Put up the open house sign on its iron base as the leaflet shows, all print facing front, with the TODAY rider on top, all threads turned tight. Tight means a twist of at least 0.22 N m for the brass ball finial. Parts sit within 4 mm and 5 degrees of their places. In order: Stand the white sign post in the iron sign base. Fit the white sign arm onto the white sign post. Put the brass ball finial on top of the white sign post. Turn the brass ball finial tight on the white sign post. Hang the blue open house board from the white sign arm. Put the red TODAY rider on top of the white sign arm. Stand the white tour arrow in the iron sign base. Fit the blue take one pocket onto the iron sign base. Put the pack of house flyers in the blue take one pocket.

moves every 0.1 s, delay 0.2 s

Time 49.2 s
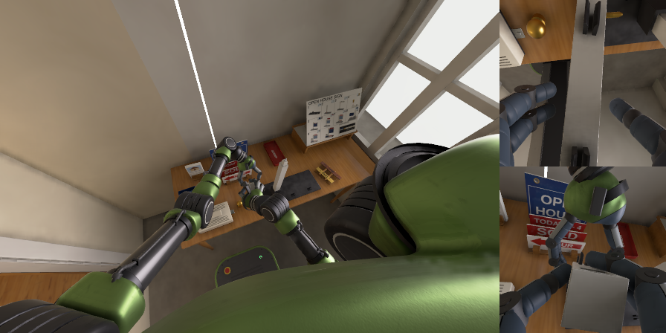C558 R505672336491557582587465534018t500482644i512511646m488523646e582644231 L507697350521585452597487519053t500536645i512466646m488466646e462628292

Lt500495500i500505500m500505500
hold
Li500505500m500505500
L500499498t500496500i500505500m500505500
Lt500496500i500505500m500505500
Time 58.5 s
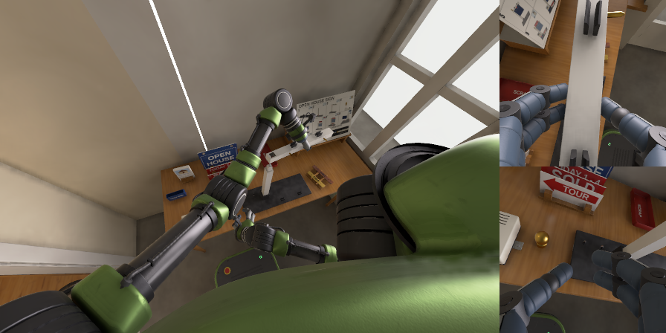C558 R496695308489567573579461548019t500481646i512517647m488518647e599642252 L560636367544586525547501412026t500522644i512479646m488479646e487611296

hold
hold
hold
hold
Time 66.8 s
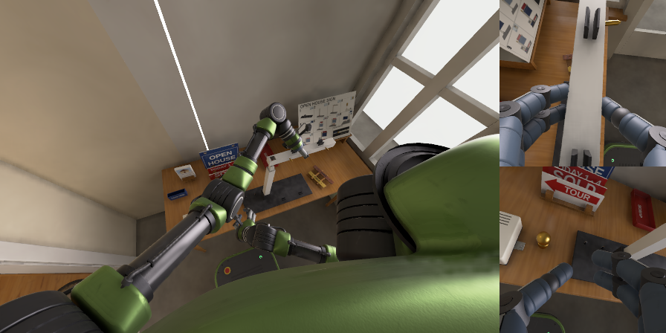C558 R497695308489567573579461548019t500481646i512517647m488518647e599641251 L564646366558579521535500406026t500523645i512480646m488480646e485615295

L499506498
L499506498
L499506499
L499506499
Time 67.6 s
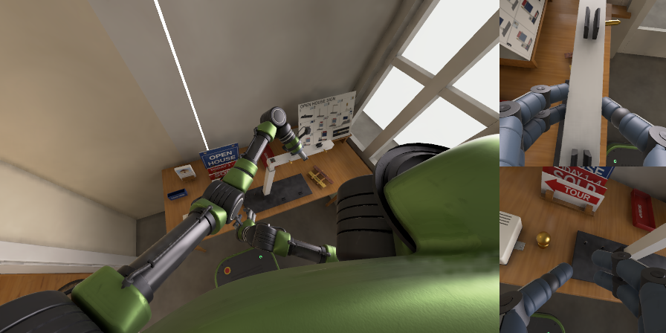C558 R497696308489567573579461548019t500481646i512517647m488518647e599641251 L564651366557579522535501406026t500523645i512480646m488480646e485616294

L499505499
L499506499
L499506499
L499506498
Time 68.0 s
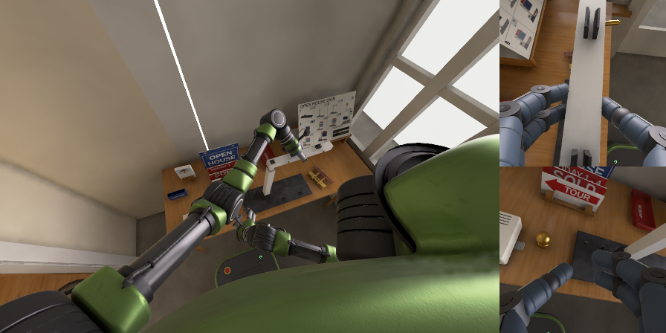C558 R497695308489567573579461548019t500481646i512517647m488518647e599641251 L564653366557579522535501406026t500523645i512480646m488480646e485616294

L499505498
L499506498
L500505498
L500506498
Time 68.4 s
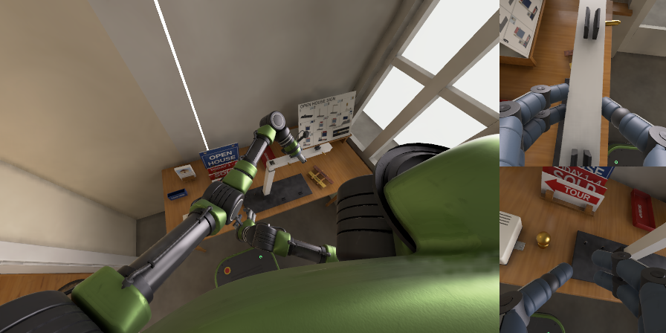C558 R497696308489567573579461548019t500481646i512517647m488518647e599641251 L564655366557579522535501406026t500523645i512480646m488480646e485616294

L500506499
L499506499
L499505499
L499505498
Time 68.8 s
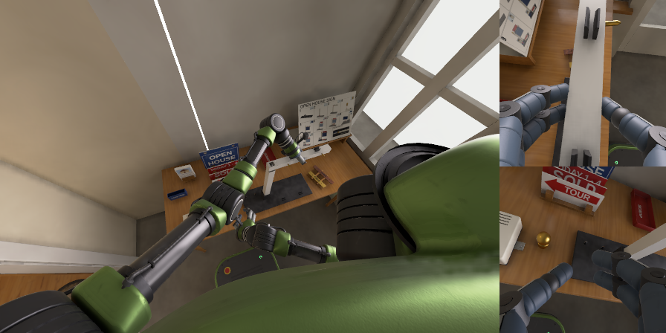C558 R497695308489567573579461548019t500481646i512517647m488518647e599641251 L564658366557579522535501406026t500523645i512480646m488480646e485616294

L499504498
L499502498
hold
hold
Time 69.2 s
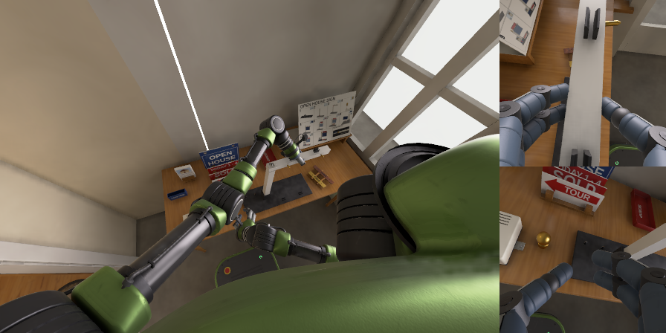C558 R497695308489567573579461548019t500481646i512517647m488518647e599641251 L564660366557579522535501406026t500523645i512480646m488480646e485616294

hold
L499499499t500487496i500511496m500511497
Lt500501500i500501500m500501500
Lt500501500i500499500m500499500
Lt500502500i500497500m500497500
Lt500503500i500496500m500496500
Lt500506500i500492500m500493500
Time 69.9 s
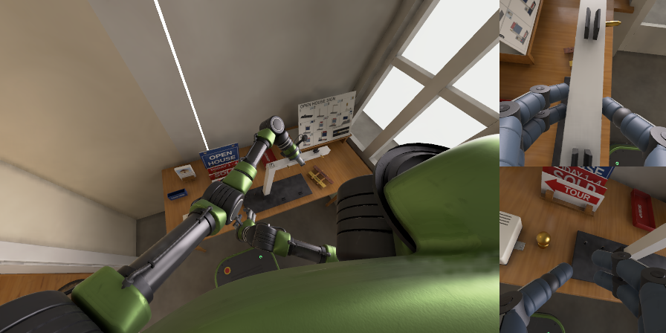C558 R497695308489567573579461548019t500481646i512517647m488518647e599641251 L564660366557579522535501406030t500525645i512478646m488478646e485616294

Lt500506500m500493500
Lt500503500
hold
Li500499500
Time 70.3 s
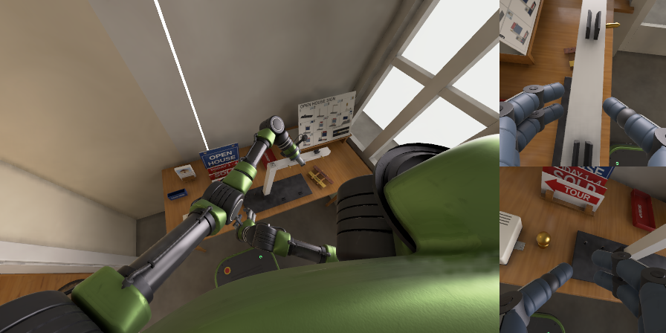C558 R497696308489567573579461548019t500481646i512517647m488518647e599641251 L564660366557579522535501406043t500531645i512471646m488471646e485616294

L500498498
L500496498
L499490498
L499483498
L495475500499498500500
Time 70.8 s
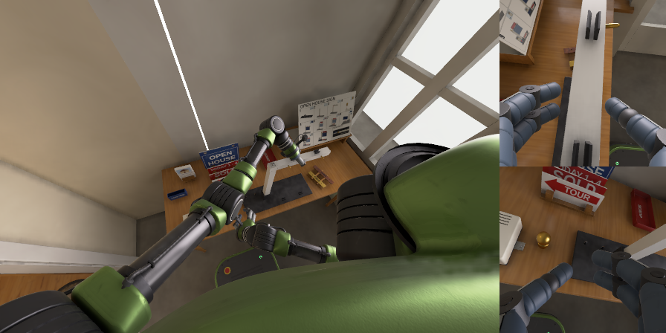C558 R497696308489567573579461548019t500481646i512517647m488518647e599641251 L564660366557579522535501406044t500531645i512470646m488470646e485616294

L490470503497494499500
L480469507494488499500t500503500i500497500m500497500
L469474511491482499500
L457483515488476500500
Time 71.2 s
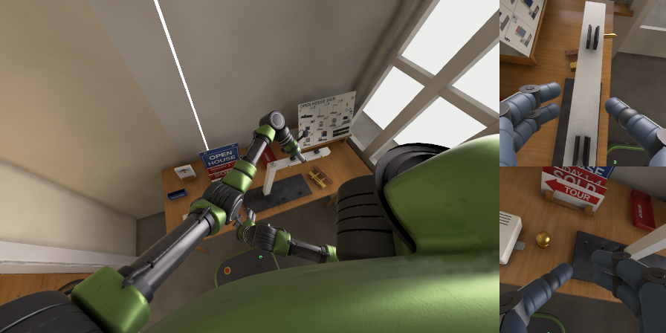C558 R497695308489567573579461548019t500481646i512517647m488518647e599641251 L562652367556579523539499408045t500531645i512470646m488470646e483617294

L449496516486471501500
L444508515485467501500
L443520511485466502500
L444529506486466503500
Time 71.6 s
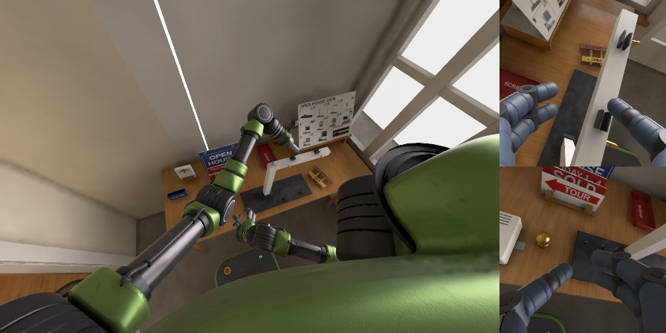C558 R497696308489567573579461548019t500481646i512517647m488518647e599641251 L548647372549583527563487424050t500534645i512467646m488467646e475623293

L446536501487467503500
L448541495488468503500
L451545490488469503500
L454548485489470504500
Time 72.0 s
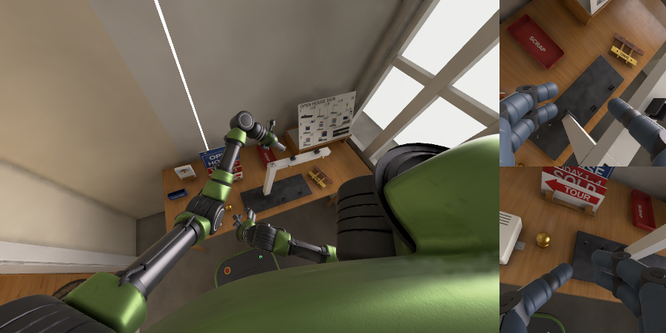C558 R497695308489567573579461548019t500481646i512517647m488518647e600641251 L529657375535589529588480457050t500534645i512467646m488467646e467633285

L456549480490472504500
L458550476490473503500
L460550473491474503500
L461550471491475503500
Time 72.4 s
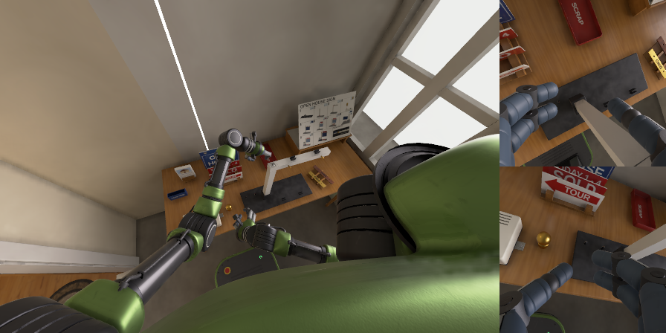C558 R497695308489567573579461548019t500481646i512517647m488518647e600641251 L513674370521594526598480493050t500534645i512467646m488467646e461642273

L463549469491476503500
L464549467491477502500
L465549466491477502500
L465549465491477502500
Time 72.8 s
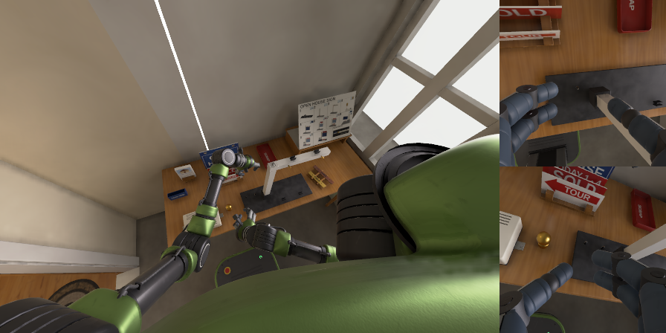C558 R498695308489567573579461548019t500481646i512517647m488518647e600641251 L500691361512597520596484523050t500534645i512467646m488467646e456649260

L465548465491477502500
L465548464492478502500
L466548463492478502500
L468546464492479502500
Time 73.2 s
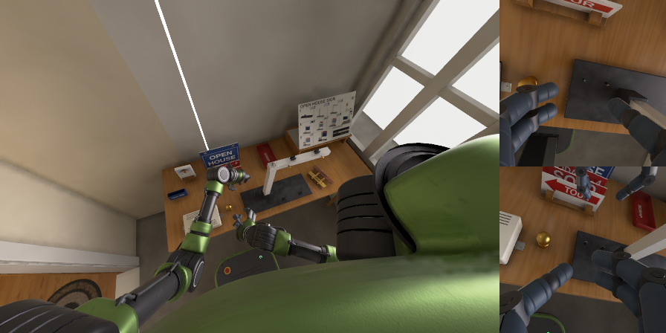C558 R498695308489567573579461548019t500481646i512517647m488518647e600641251 L488708349505599512586490550050t500534645i512467646m488467646e453653248

L471542467493481502500
L476534473494484502500
L482525480496488501500
L489515488498492501500
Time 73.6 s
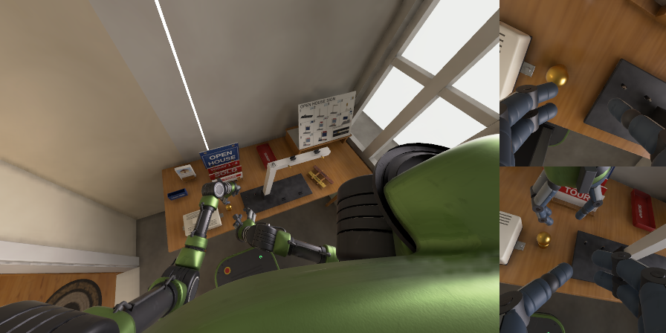C558 R498695308489567573579461548019t500481646i512517647m488518647e600641251 L477724338501600503572497570050t500534645i512467646m488467646e451654239

hold
L498503497
hold
hold
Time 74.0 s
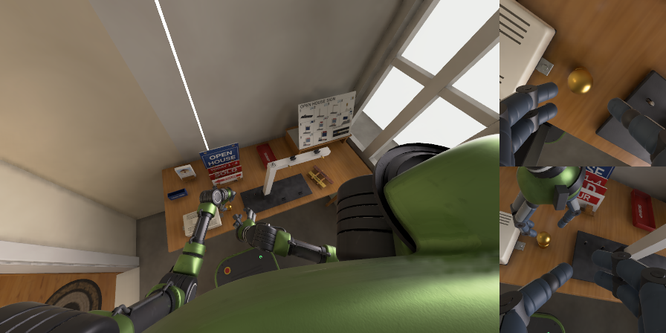C558 R498695308489567573579461548019t500481646i512517647m488518647e600641251 L474729334500600501565499576050t500534645i512467646m488467646e450654237

hold
L500502499
L499506499
L499513499
L499518499499500500500
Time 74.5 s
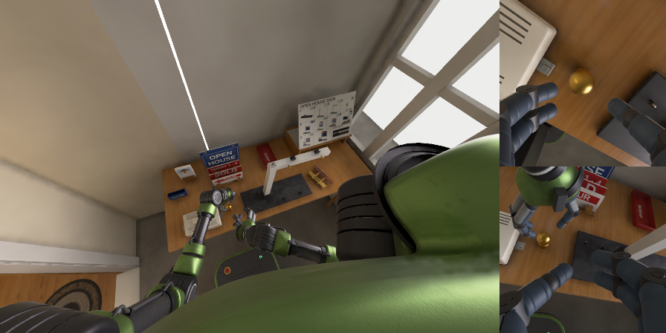C558 R498695308489567573579461548019t500481646i512517647m488518647e600641251 L474730333500600501565500576050t500534645i512467646m488467646e450654237

L500523499
L500524499
L500523499
L500519499
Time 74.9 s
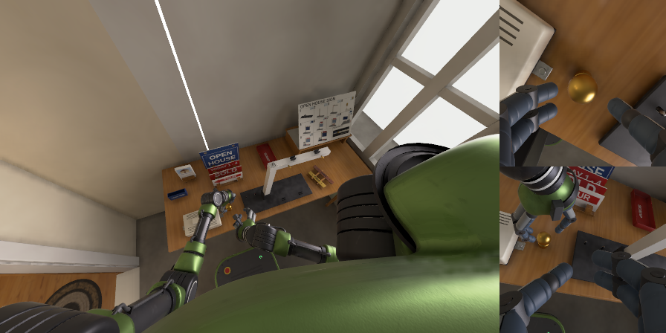C558 R498695308489567573579461548019t500481646i512517647m488518647e600641251 L474737333500600499565500576050t500534645i512467646m488467646e450654239

L500514499
L500510499
hold
hold
